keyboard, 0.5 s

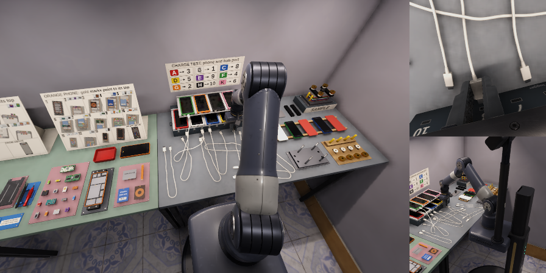R 163 699 598, 0 100 -1, -98 0 -20, 15. Base. Head -11 52. Camera 735, 0 79 61, 100 0 0

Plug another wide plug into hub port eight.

> a2 f1 w9 x15
